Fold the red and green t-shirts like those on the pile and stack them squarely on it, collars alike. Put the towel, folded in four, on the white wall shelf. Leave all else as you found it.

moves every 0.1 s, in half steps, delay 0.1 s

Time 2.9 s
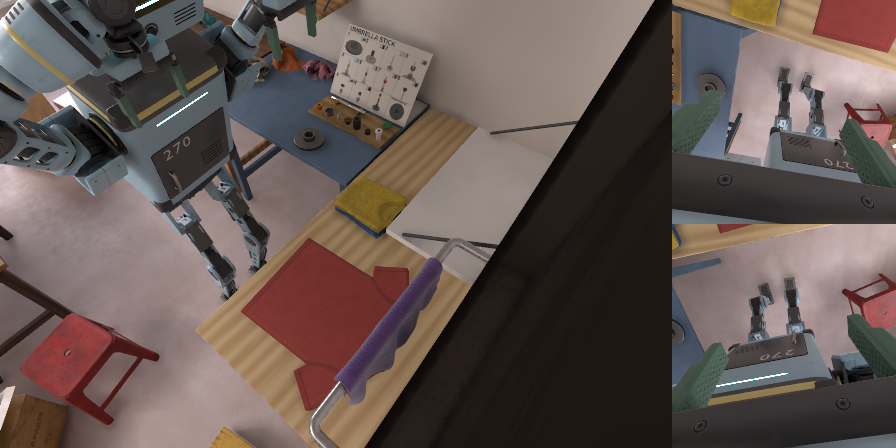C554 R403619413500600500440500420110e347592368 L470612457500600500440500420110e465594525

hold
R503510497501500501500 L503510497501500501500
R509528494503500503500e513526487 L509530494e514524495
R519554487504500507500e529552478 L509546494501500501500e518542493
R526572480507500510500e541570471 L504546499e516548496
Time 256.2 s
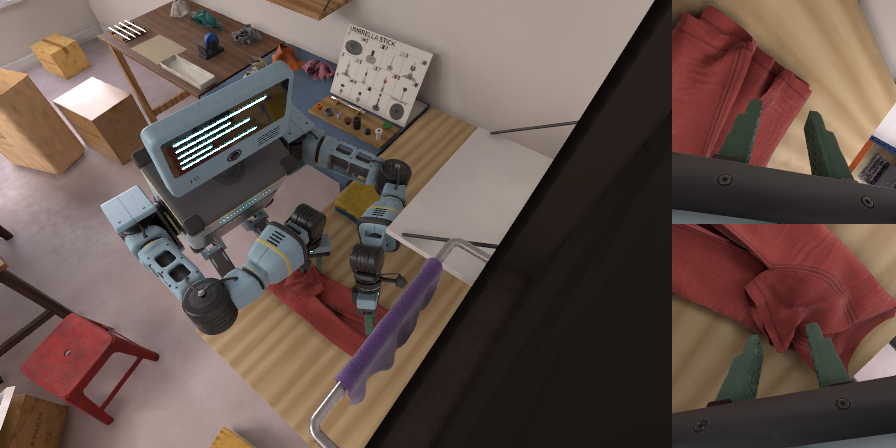C554 R470744386494600493402493482040e424686332 L513748343504587451482453414040e533709443

R495494458511516492500 L499496504504488513500
R493496453509518492500 L499496504504488513500
R494496450509518492500 L499498504506488511500
R492498446510516490500 L497498503506488511500
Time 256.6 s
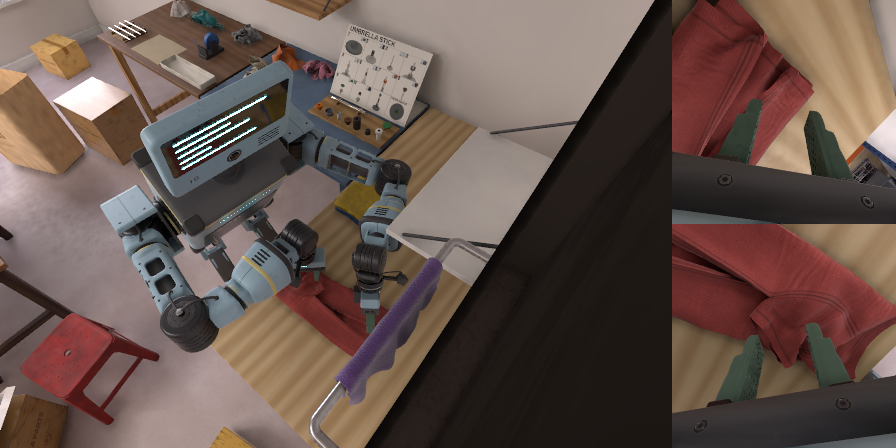C554 R469743377500600501400500495040e415688323 L512748344501589454494454411040e533709443

R491498448510514490500 L497500503504490510500
R495500466 L497500503501494507500
R499500490503502500500
hold
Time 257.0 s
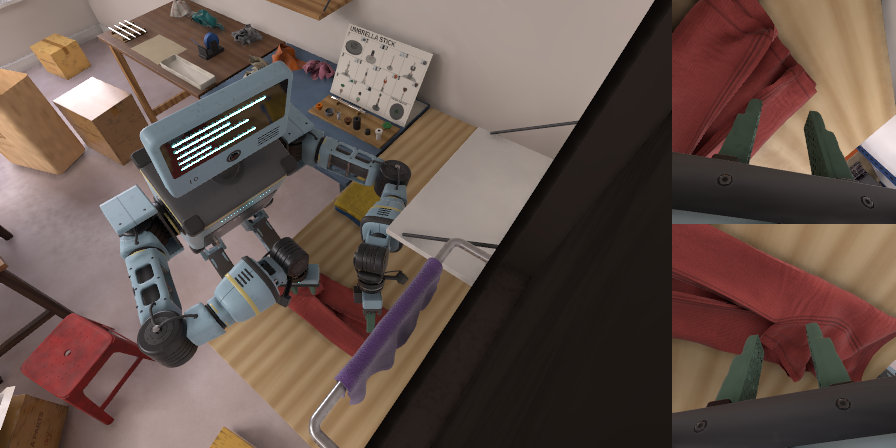C554 R467742368506600507400505503040e404690316 L512747344498590456503456410040e533709442

hold
B500500501
B500500511
B500500528
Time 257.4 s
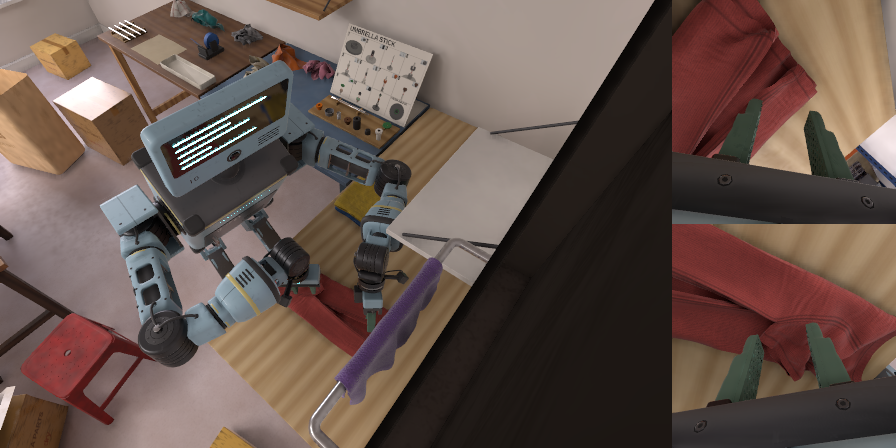C554 R468742368505600507400505503040e404690316 L512747345498590456503456410040e533709442

B500500543
B500500546
B500500536
L499500499 B500500518
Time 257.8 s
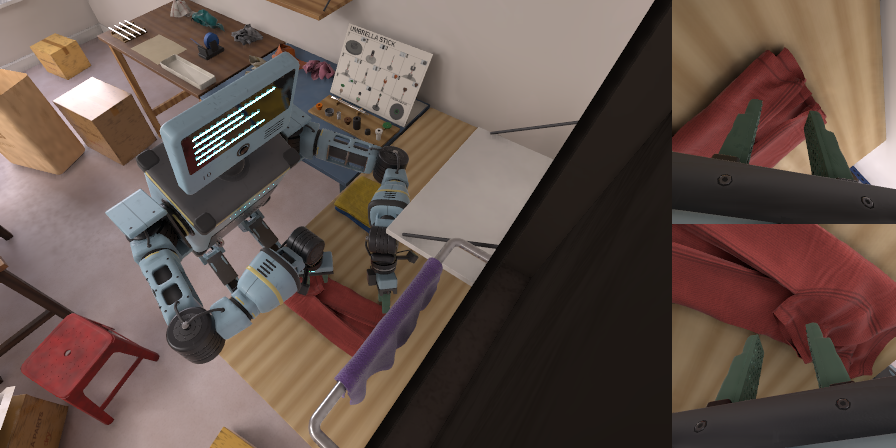C554 R476742378504600508401505491040e418690317 L524747359503590456514456411040e532709457

hold
hold
hold
hold
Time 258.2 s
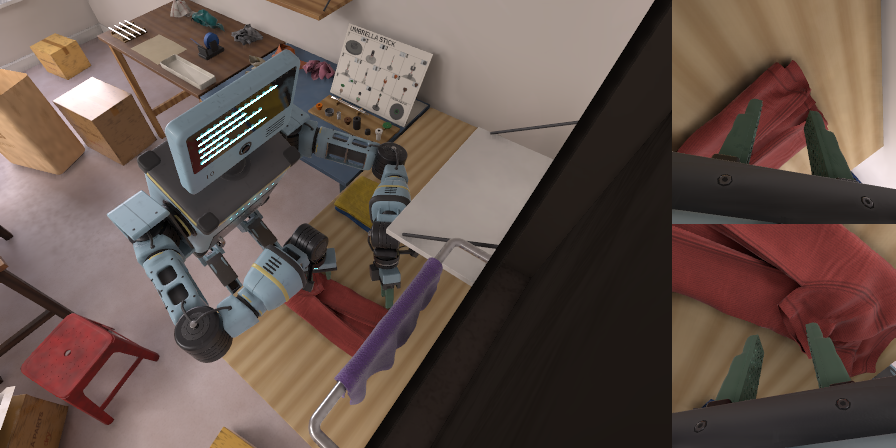C554 R477742379504600508401505489040e422690318 L525747361504590456515456411040e532709461

R507506473504510499505 L500504500501494507505
R513512445509520494500 L499508499501486513500
R518516432510522493500 L499510496503484514500
R519516437511522494500 L499508496504484516500
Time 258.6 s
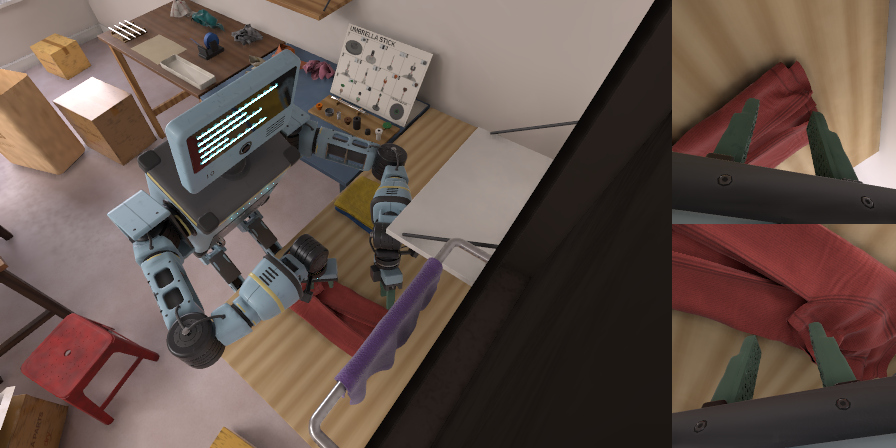C554 R479744371507599511400507499045e418692315 L525749361501590457523458412045e532710461

R520514441510522496500 L500508497504484516500
R523514441509524494500 L500510497503484514500
R525516442509524494500 L500510497503484514500
R523516447510522493500 L501510496501486516500
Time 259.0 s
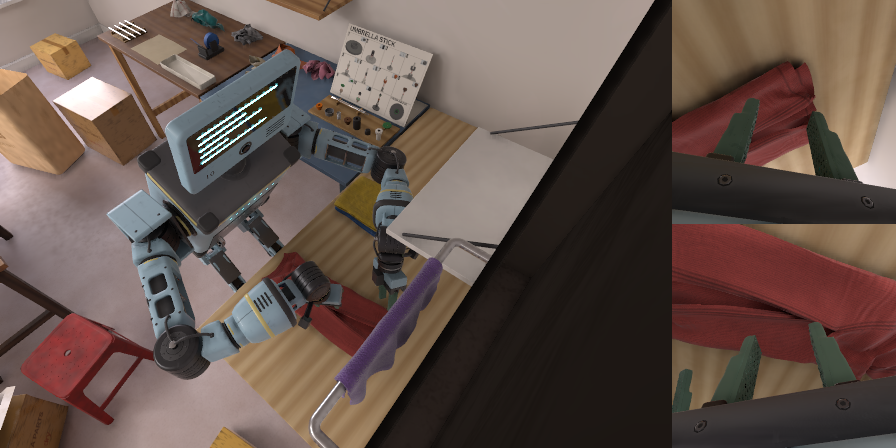C554 R485747358514598517402511516045e411697310 L525750360496591459538464415045e531711459

R526516449510522493500 L501510496501486516500
R529516452510522496500 L501512496503484514500
R532514455510522496500 L500512494504484516500
R533516459510522496500e500508500 L500512494504484516500
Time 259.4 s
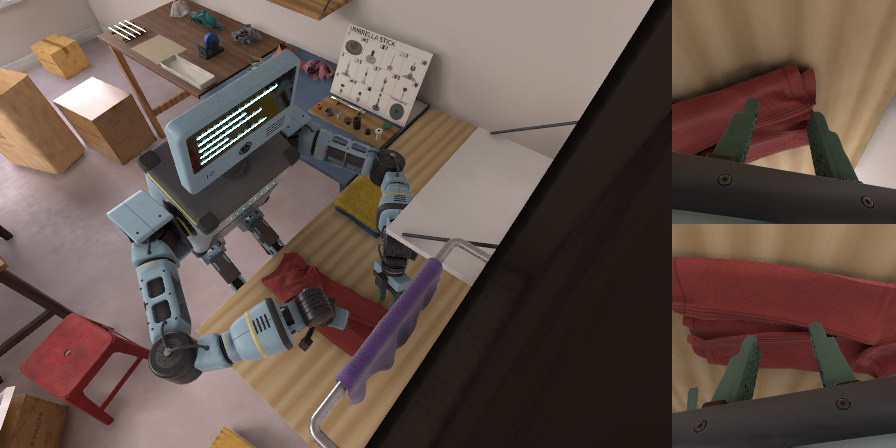C554 R491751347520595522406512533045e407701309 L525753359490591460551471419045e530713458

R534516461508518500500 L503512494505482514500
R537514464508514503500 L504510493508482514500
R537516464508514503500 L509510489510482516500
R537518464508514503500 L510512487508482514500
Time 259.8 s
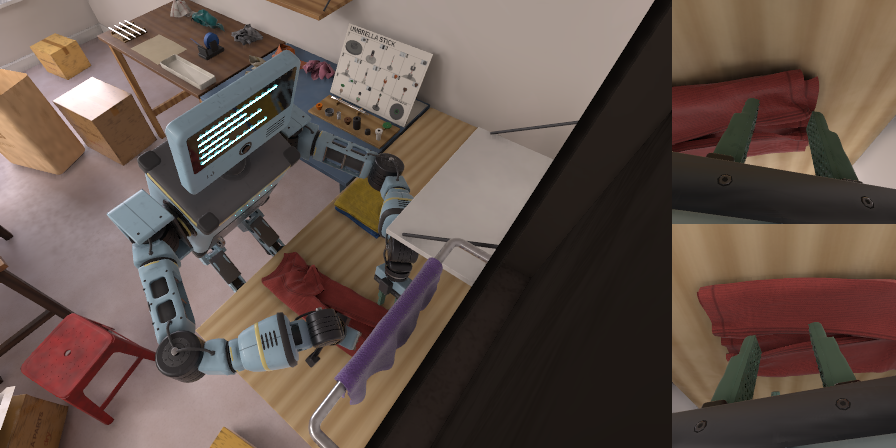C554 R498754339523594526412509546045e409703310 L526755358484592463564481426045e529715455

R537516464508514503500 L509514486510482513500
R537516466508514503500 L511514486510480513500
R540516467510514504500 L512512483508480514500
R537516469508514503500 L513512485508482514500
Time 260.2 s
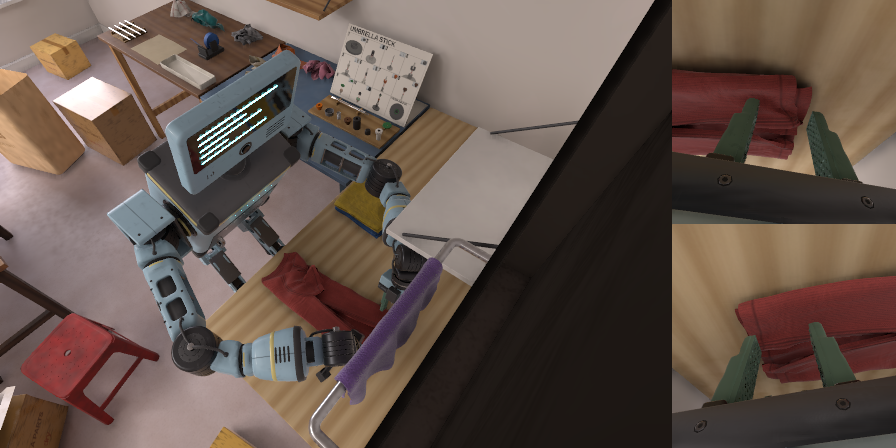C554 R507758331523593530417503555045e416706314 L528758354479592467576494435045e527715449

R524510482504508501500 L510508490506490509500
hold
hold
hold
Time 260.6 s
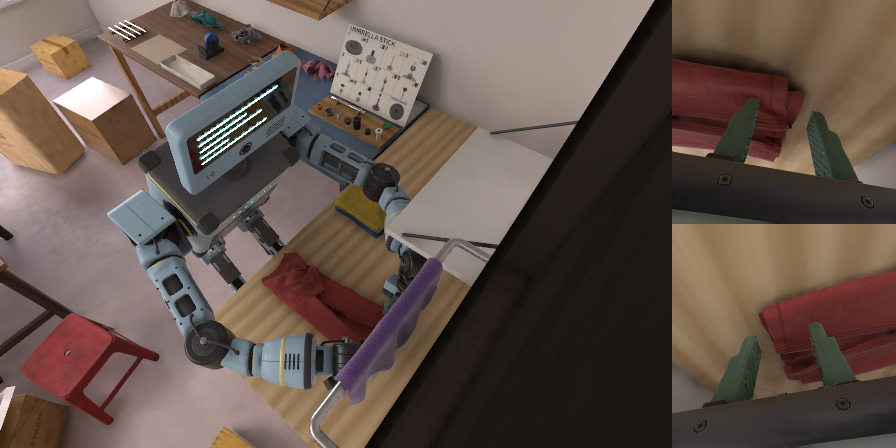C554 R511759328523592532420500560045e421707317 L530759353476592469580500440045e525715445

R501510496499502501500 L500510494501500499500
R504518493497502503500 L500518492503498497500
R504514496 L499514493
R501504499 L501506499
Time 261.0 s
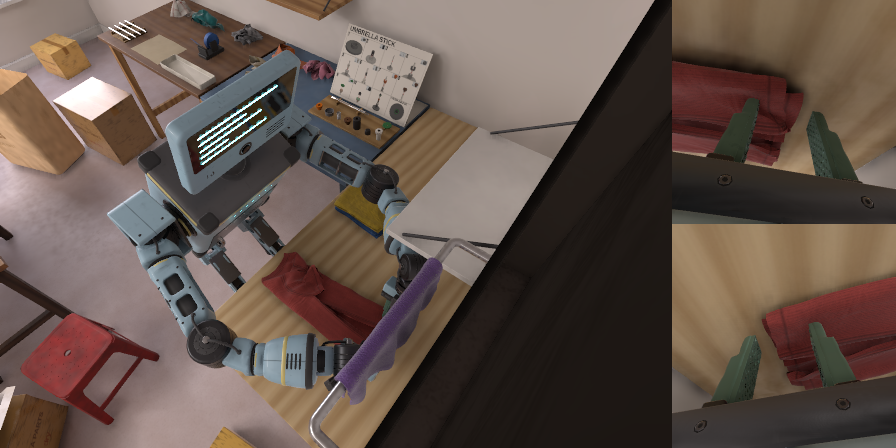C554 R512762327523593530420500560045e422707318 L529762351478593470580500440045e524715443

hold
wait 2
R500506500 L500504500
R500510500 L500508500
R500512500 L500510500
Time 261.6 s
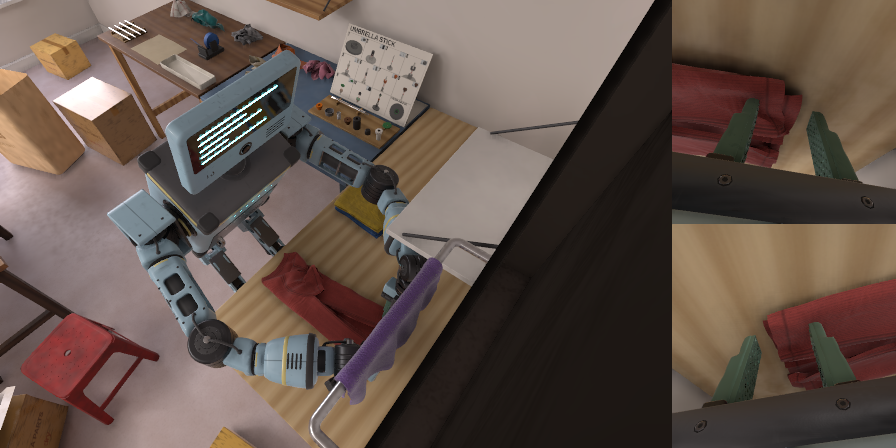C554 R512762327523593530420500560045e422708318 L530762351478593470580500441045e524715443

R500512500 L500510500
R500512500 L500512500
R500512500 L500512500
R500512500 L500510500
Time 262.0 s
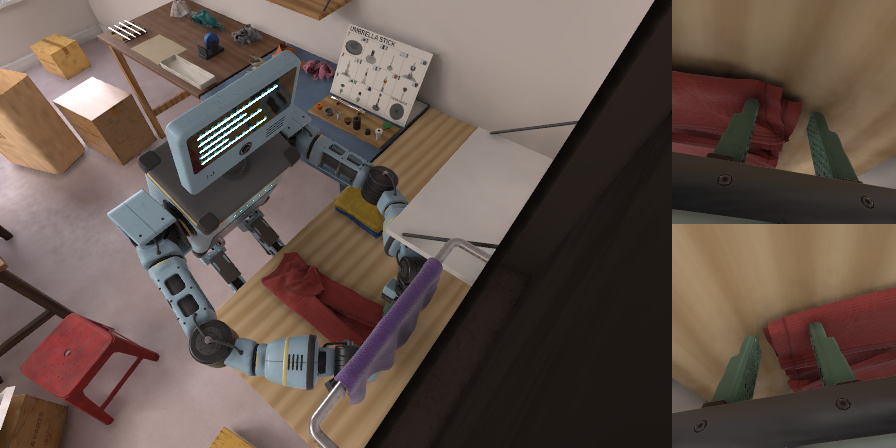C554 R512765327523593530420500560045e422709319 L530764351478593470580500441045e523717443

R500500500 L500500500
hold
hold
hold
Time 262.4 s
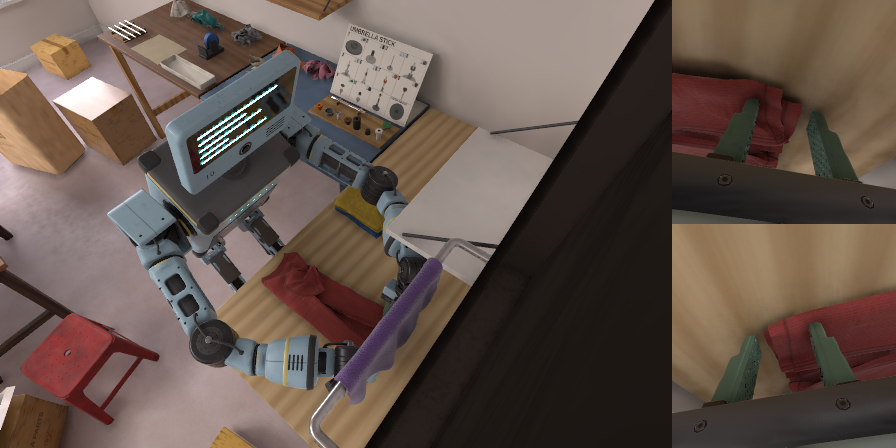C554 R512765327523593530420500560045e422709319 L530765351478593470580500441045e523717443

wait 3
L499502499
R500504500 L499504499
R501506501
R501506501 L499506499
R501506501
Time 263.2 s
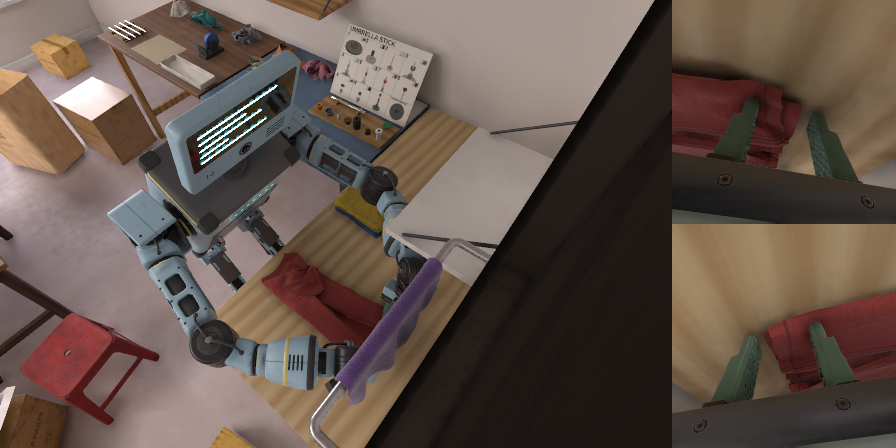C554 R512766327523593530420500560045e423710319 L530765351478593470580500441045e523717443

R501508501500500500494 L499506499500500500494
R500506503
R500506503499500501491 L497506500500500500494
R499508504 L496506501
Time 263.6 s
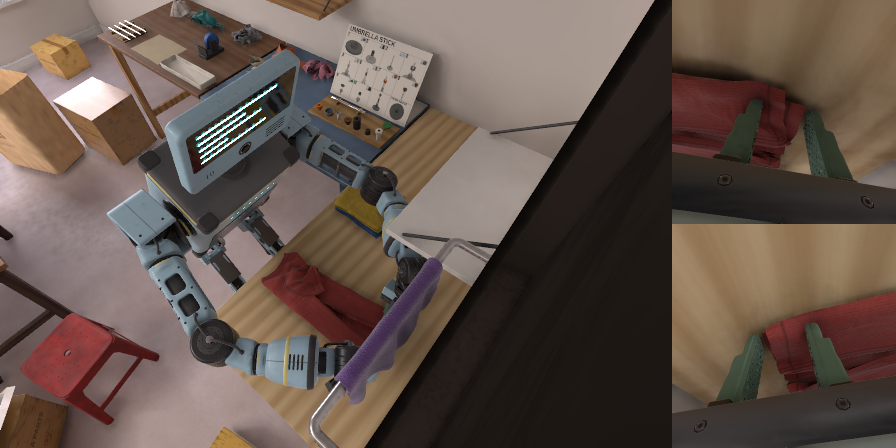C554 R512766327523593530420500560039e423710319 L529765351478593470580500441039e523717443

R497506503499500499496 L497506503500500500490
R497506503 L497506503500500500490
R497508503500500500494 L497508503500500500497
R496508504 L497508503
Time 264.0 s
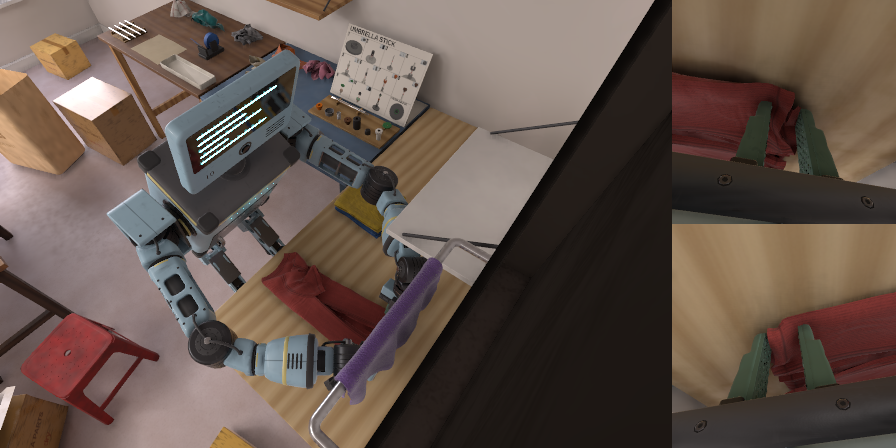C554 R511766328523593530420500560027e422710318 L528765352477593470580500440023e523717444

R497508503500500500494 L497508503500500500494
R494508503 L497508503
R497508503500500500495 L497508503501500499495
R497508503 L496508504
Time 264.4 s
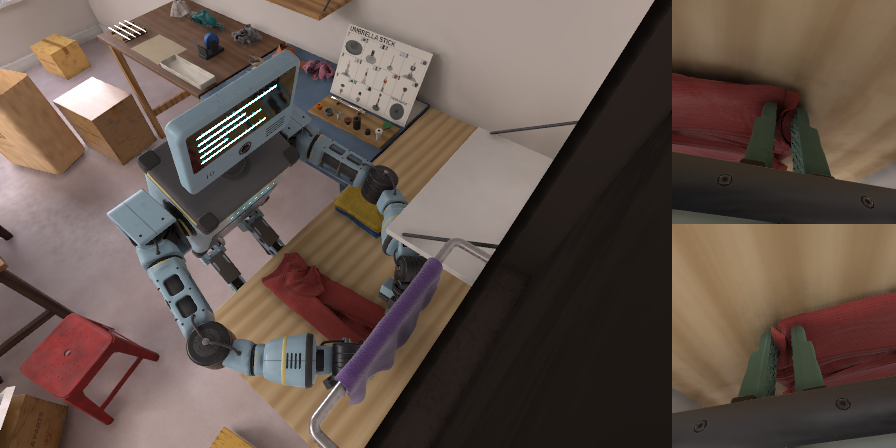C554 R510766329523593530420500560015e421710318 L528765352477592469580500440015e524717445

R497508503500500500494 L496508504500500500496
R496508504500500500495
R496508504 L497508503
R494508503 L494508503
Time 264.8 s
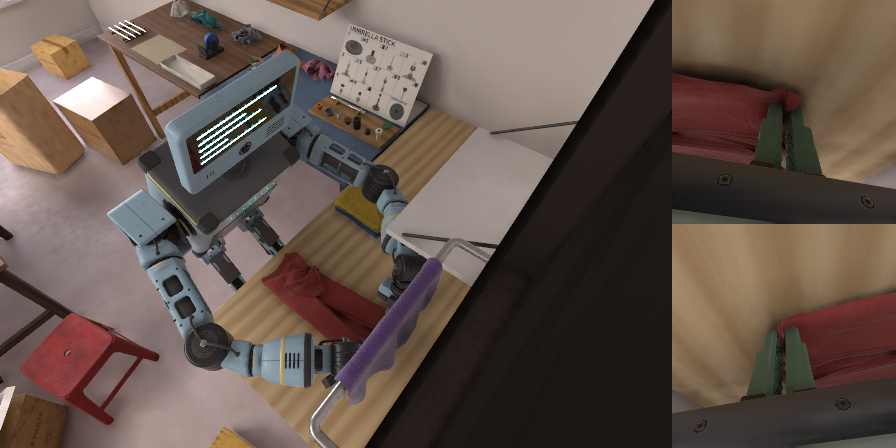C554 R509766329523593530420501560006e420710317 L527765353478593469580499440005e524718446

R494508503 L494508503
R497508503500500503490 L496508504
hold
R499508501
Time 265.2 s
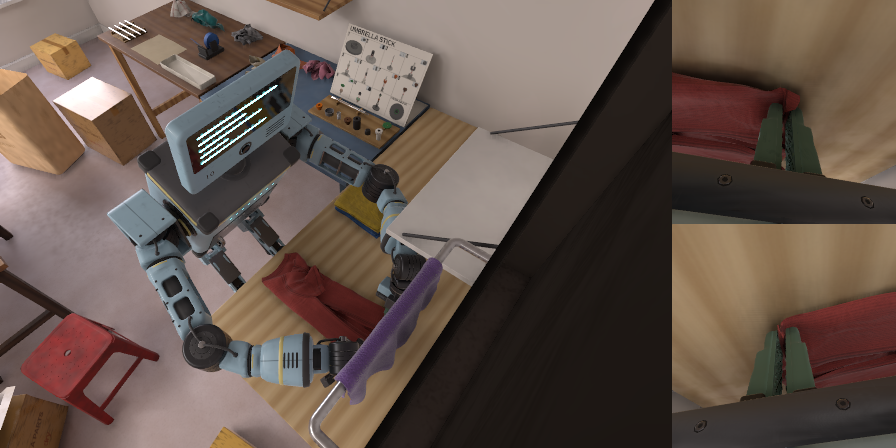C554 R509766330523593530420501560006e419710317 L526765353478593469580499440005e525718446

R499508501500500500500
hold
hold
R493488504496502496500 L497490506497498494500
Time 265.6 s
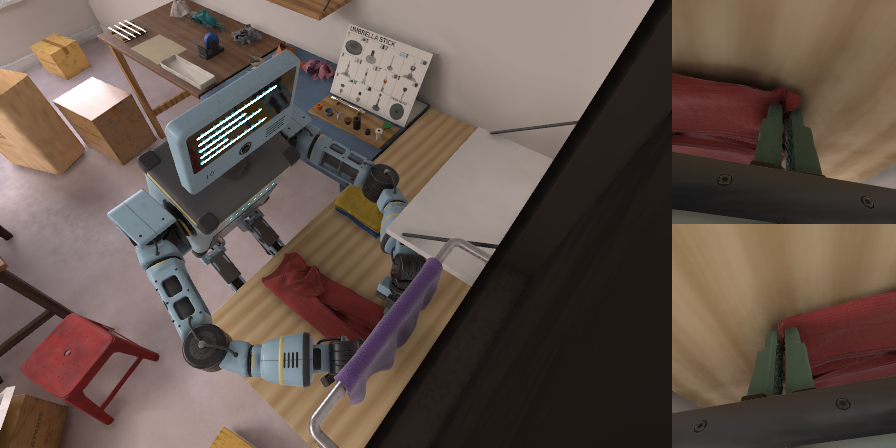C554 R509766330523593530420501560005e419710316 L526765353478593469580499440005e525718446

R487468510490506490500 L491472511494494489500
R484454513489508486500 L486458511492492486500
R483454514490506487500 L484456513489494486500
R480454514490506487500 L483456514489494486500
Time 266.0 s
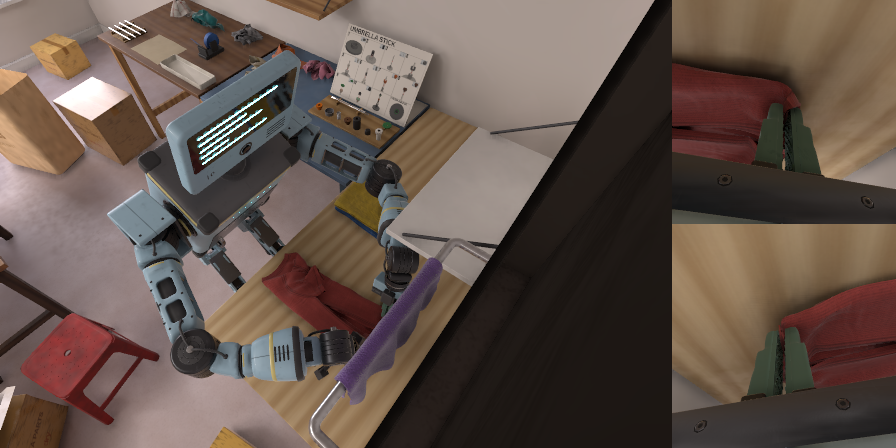C554 R506760332530593524423509563005e413707312 L524760355485593465582492443004e527716451

R479456515489506486500 L480456517490494487500
R477458517490508484500 L474456517490494487500
R476458518492508486500 L473458518490494487500
R474460520492506489500 L474460520492494489495
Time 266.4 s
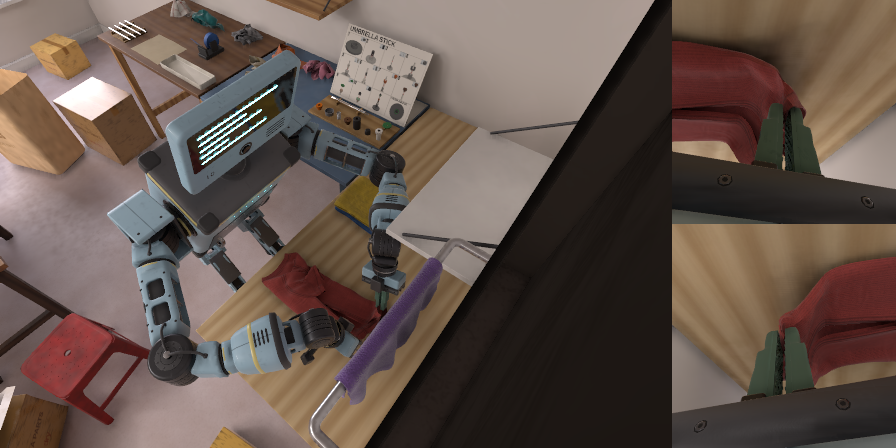C554 R502750335541590515428522565005e404703308 L520750359497590457583478449004e530713458

R473460521493504493500 L474460520494496491500
R471462522496502496500 L473462521496496496500
R471462522496502496500 L469462522496498496500
R470464524496502496500 L467464524496498496500
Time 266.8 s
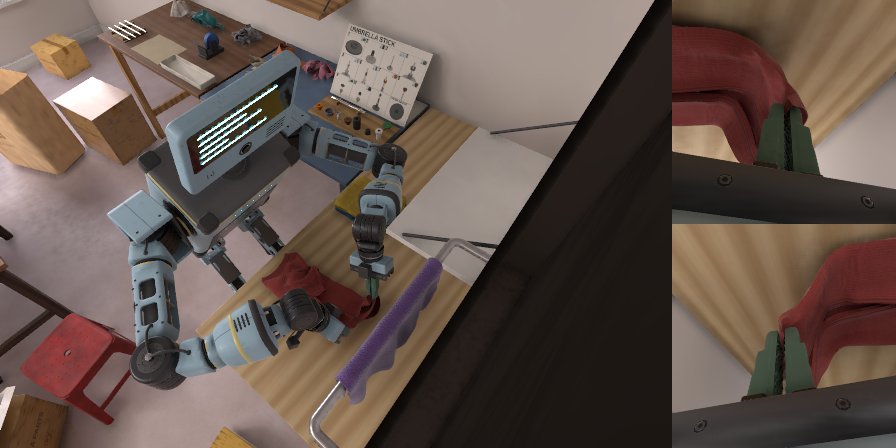C554 R496742339547588509431530566005e398699305 L514742363505588453583470453003e532710462

R467466524497502497500e476476493 L467464524497498497500
R466468525499502496500 L466468525499498496500
R466472528 L463472525
R464474529501500501500 L463474525501500501500
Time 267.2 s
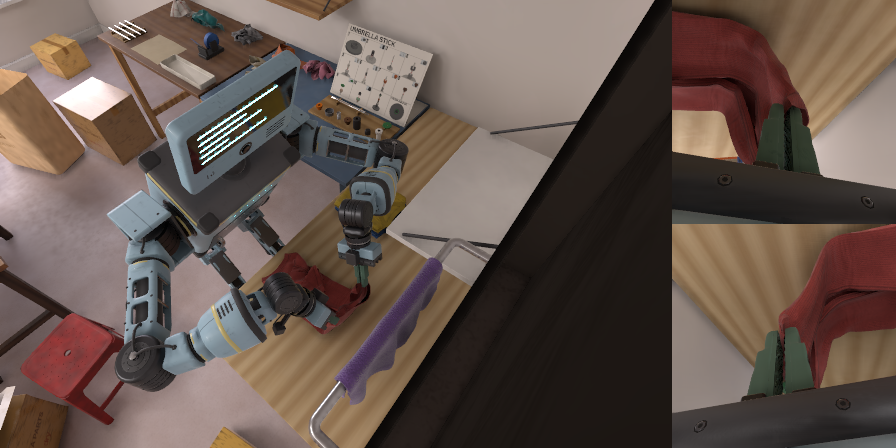C554 R489734345550587506433533567005e394694304 L507734369508587451583467455003e533707464

R463476528503498506500 L463476528504502507500
R463478528506496509500 L461478529506504509500
R461480529506496509500 L460480528506506509500
R460482531507496507500 L460482528506504509500
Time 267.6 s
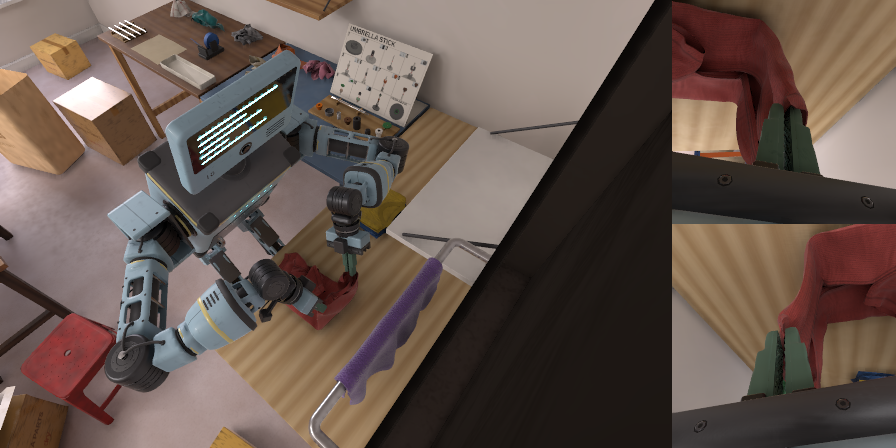C554 R480729351547588509432530567005e391691303 L498729375505588453583470453003e533705464

R461486529507496507500 L461484529507504507500e503484503
R477492520 L476490518
R493496507 L491498506
hold
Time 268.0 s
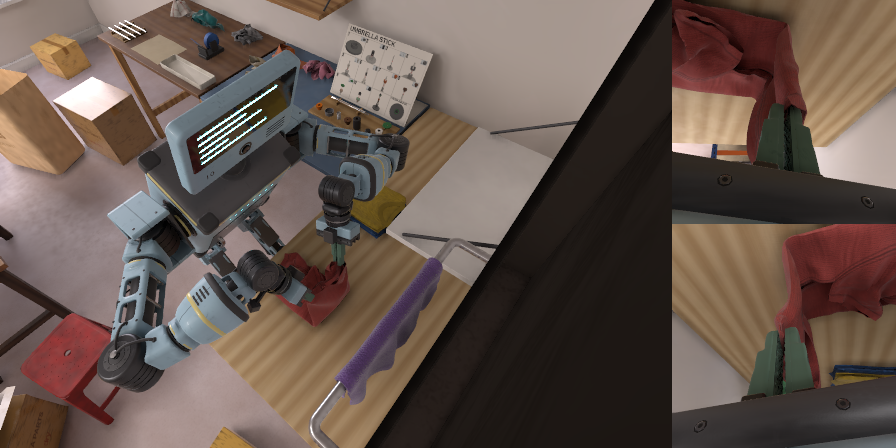C554 R473726356543589513429524566005e389690303 L491725380499590456583476450003e534702464

hold
hold
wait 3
R500502500
Re499490501
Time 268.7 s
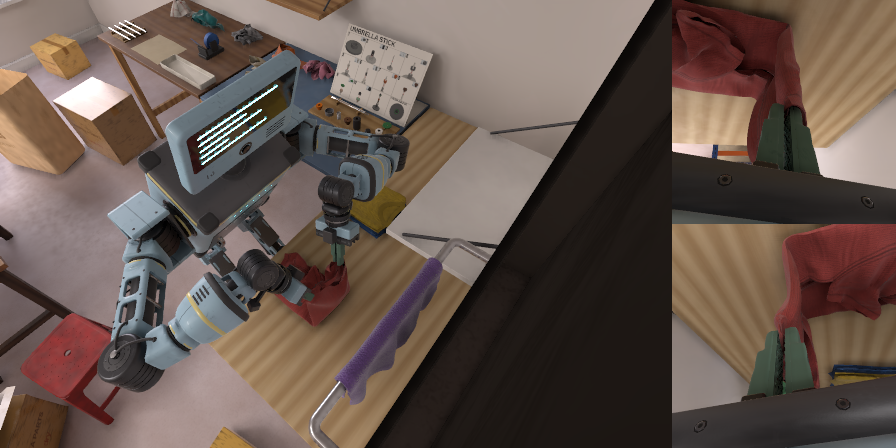C554 R473726357542590513429524566005e389690303 L491726380499590456583476450003e533702464

L500502500
R500500500e497490500 Le499494507
Re497490500 Le497492508
Re496484501 Le497486508
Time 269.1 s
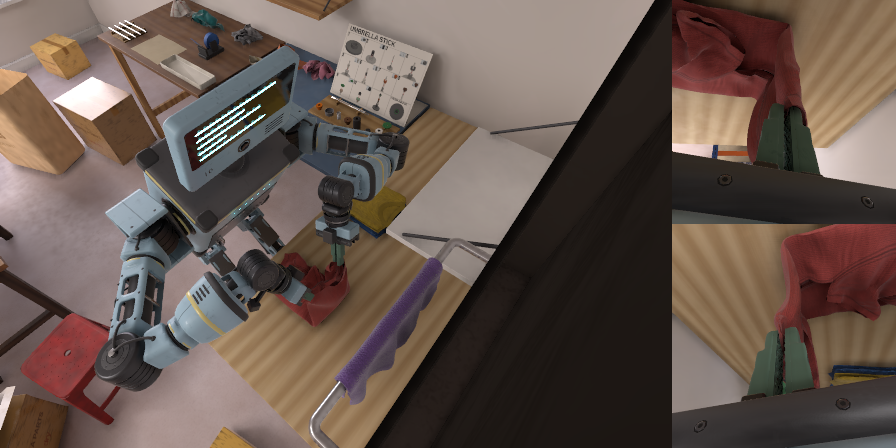C554 R473726357542590513429524566005e389688303 L491725380499590456583476450003e533701465

R499504499e496484501 L500504500e497488511
Re496482501 Le496484513
R500502500e497478503 L500502500e496480513
Re497478503 Le496482513
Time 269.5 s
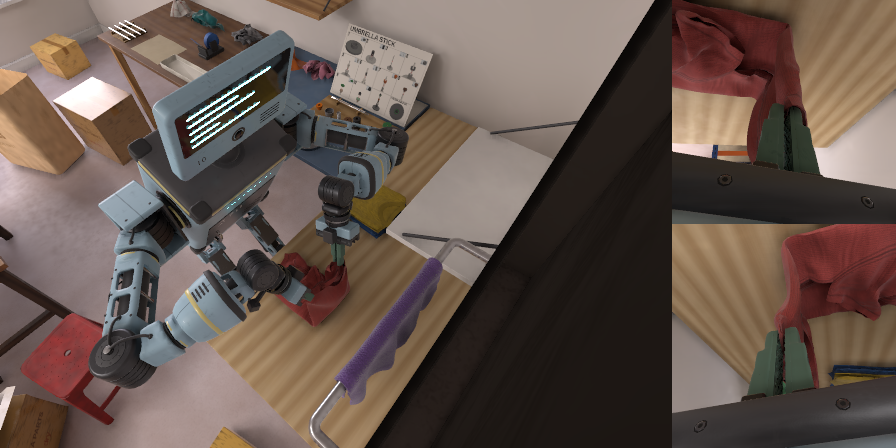C554 R473726357542590513429524566005e387684304 L491726380499590456583476449003e532698466

Re496478504 Le493482513
Re497474506 L500500500e491476514
R500502500e496472507 Le490474515
Re496472507 Le490472515
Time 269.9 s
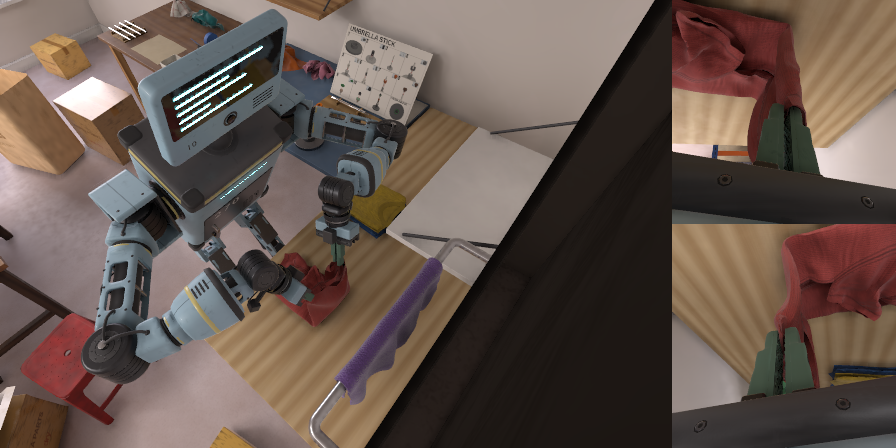C554 R473726357542590513429524566005e386679305 L491726380499590456583476450003e531693469

Re496472510 L501502501e489472514
Re496472510 Le487472515
Re496468513 Le486470514
Re496470513 Le484468513
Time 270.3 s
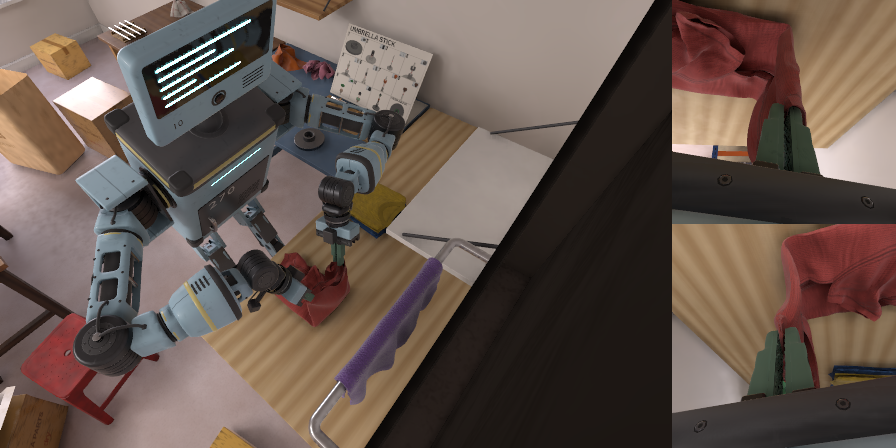C554 R473726357542590514429524566005e385673306 L491726380499590456583476450003e528687472

Re497474511 Le486472511
R497500500e497478511 L499500501e489478508
Re497482511 Le490480507
R500496500e500484508 Le491482506
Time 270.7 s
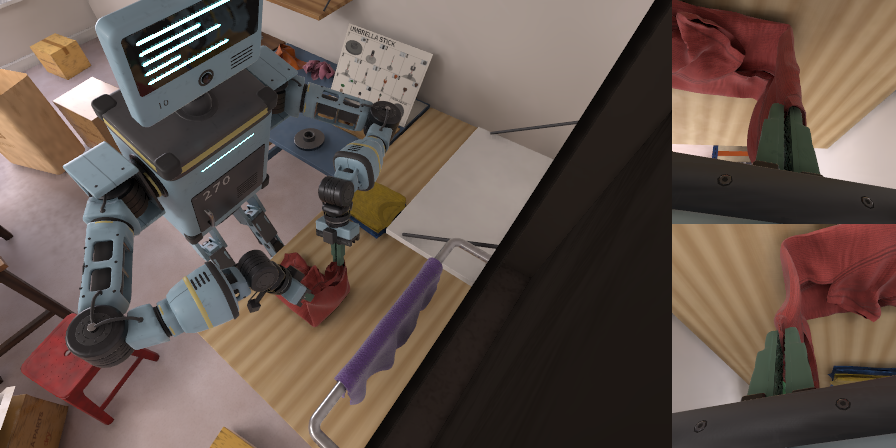C554 R473726357542590514429524566005e384667309 L491726380499590456583477450003e525681474

Re497486506 L500496500
R500498500
hold
R500498500499500501500 L500500500
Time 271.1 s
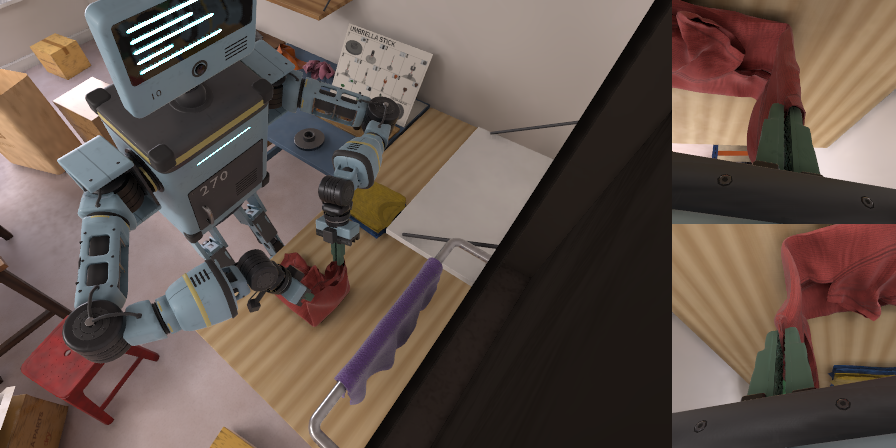C554 R473726357542590514429524566005e384664310 L491726380499590456583477450003e524678475

R501496499
hold
hold
hold
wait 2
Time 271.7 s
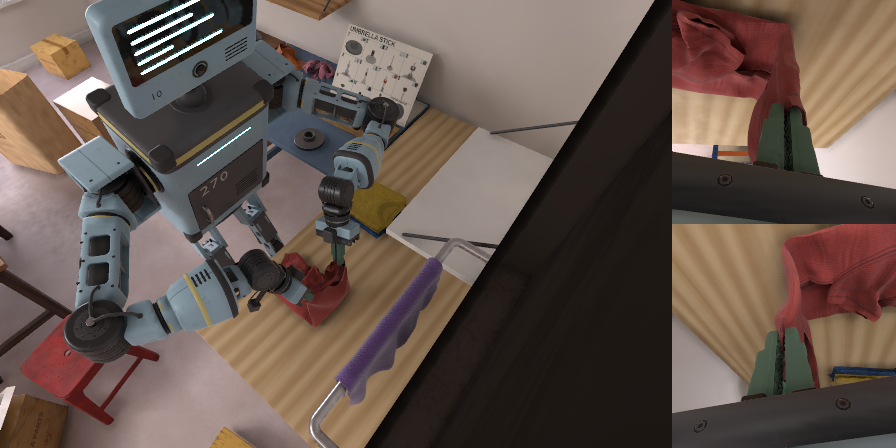C554 R473726357542590513429524566005e384664310 L491726380499590456583477450003e524678475

R480498514 L481500515
R462500526 L463500528501500499500
R453502532497500500500 L454502533
R454502531 L456502532501500499500
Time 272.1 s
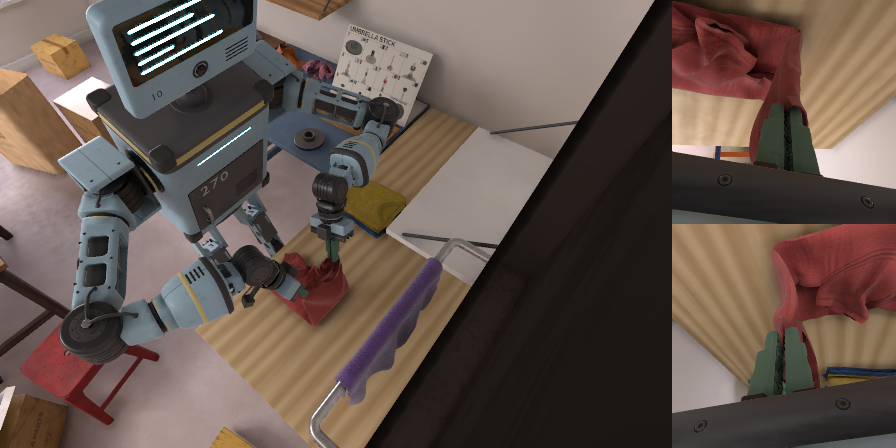C554 R468726360542590513429524566005e382664310 L486726384499590457583476450003e524678476

R457504528497500503500 L459504532501500499500
R459506529 L459506529501500499500
R460508531499498501500 L459510529
R461512529500498503500e493504501 L460512528503502500500
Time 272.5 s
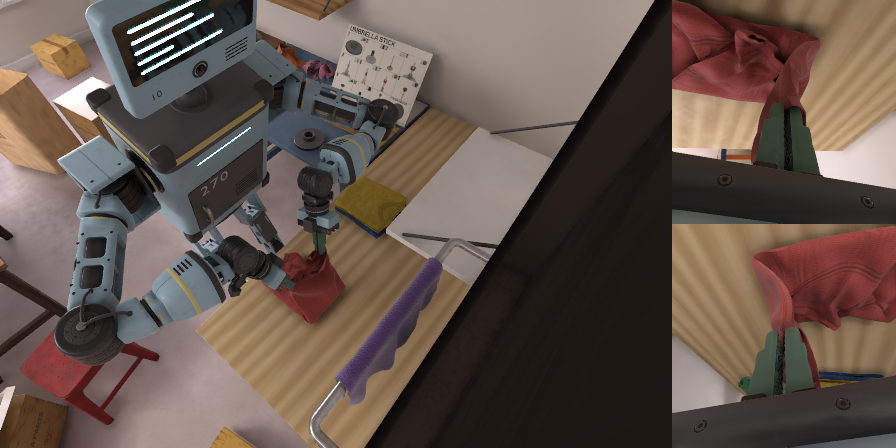C554 R458727367541591511428524565005e379666309 L477727391500591457583476449003e523680476

R464520526e494506500 L463518528
R464526526503498503500 L463526528503502503500
R464534526 L464536526
R467534526503498503500 L466534525503500503500
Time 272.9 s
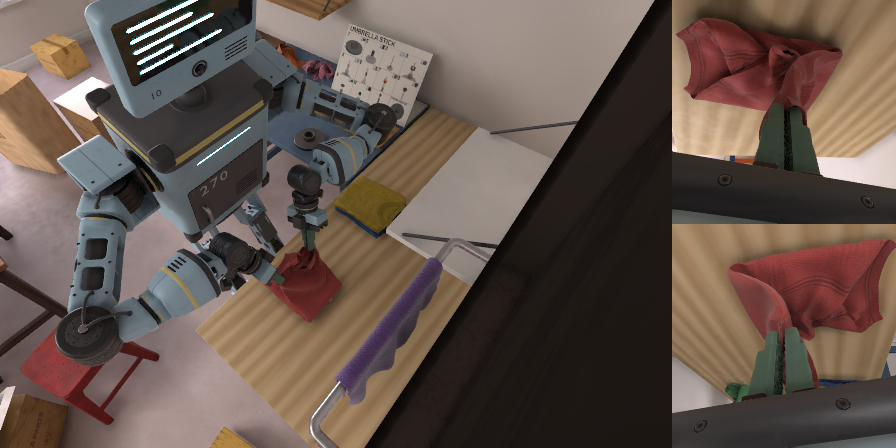C554 R450732373539591513427522564005e377668309 L468732397499591459583478448003e522684476

R467538526 L466536525503502503500
R470538524 L467538524e491522506
R470540521 L471538522e490524504
R471540522 L471540522e489530506
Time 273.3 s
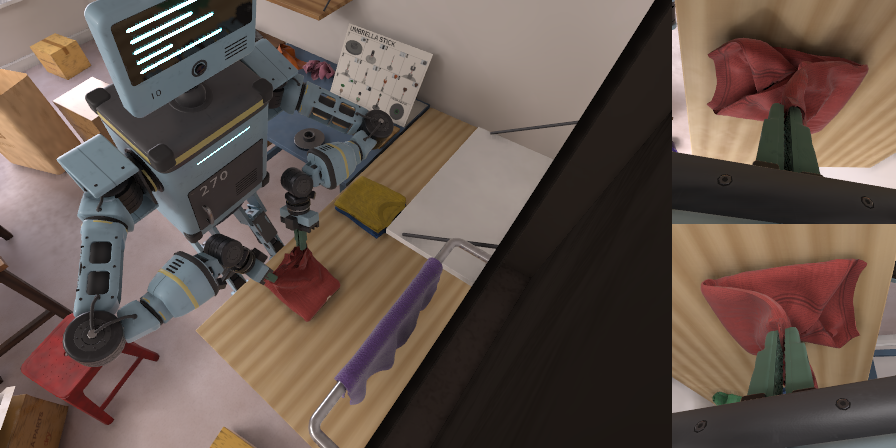C554 R443740378538591514426521564005e376674310 L461740402497592460582480447003e520690477

R473542521 L471542522e486534505
R474542520 L474542520499498499500e484532507
R477546517499500499500 L477544517
R480546514497502497500 L480548514497500497500
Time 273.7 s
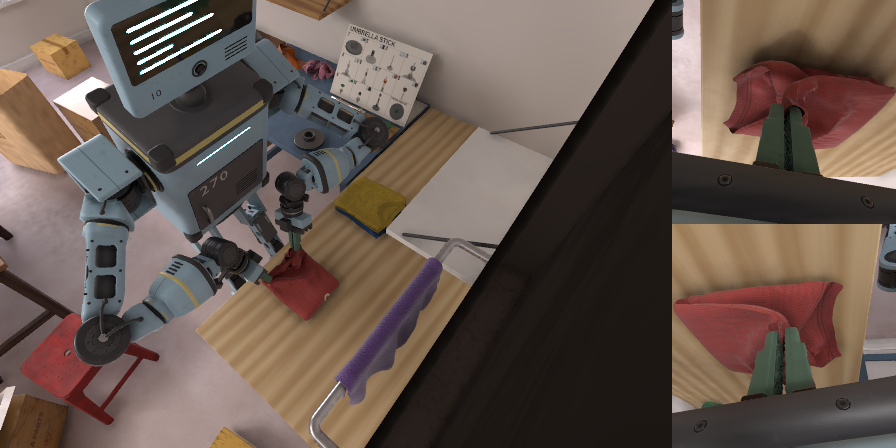C554 R437749382538591514426521564005e374682312 L456749407498592460583479448003e517697478

R483550511496502496500 L484550513496500496500
R487546510496502496500e496532513 L489546511496498496500
R491530506 L493528507
hold
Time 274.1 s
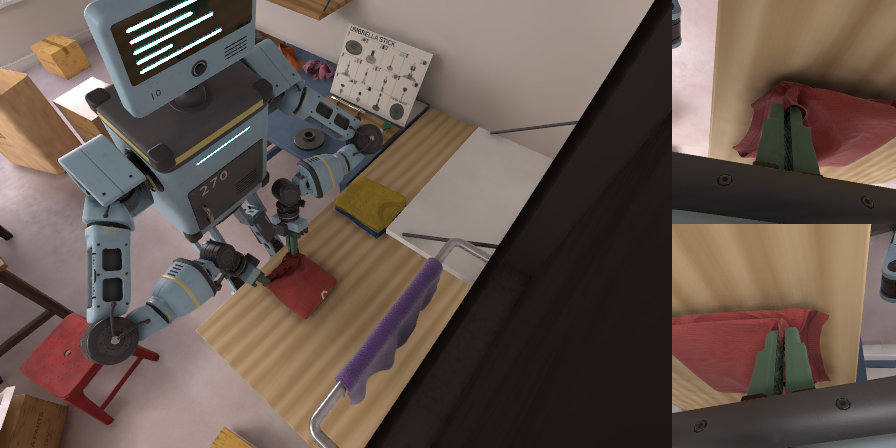C554 R434759385541591511428524565005e372690315 L452759409501591458583476449003e513704481

L500502500
hold
hold
R499500501500502500510 L500500500501500499510
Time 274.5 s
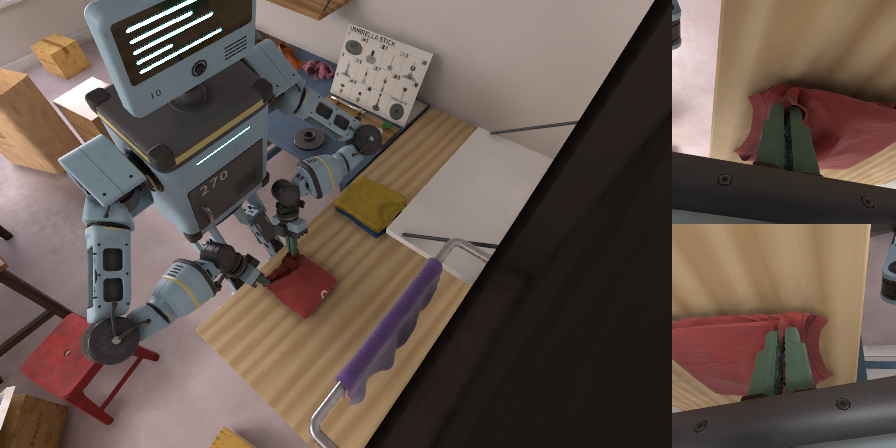C554 R434760385541591511428524565005e372690315 L452760409500591458583476449003e512705481

R497500503500502500519 L496500501501498499521
R494498506 L493498504
R491496506499500501510 L491496506500500500514
R489494508500498503500 L491492508503502503500
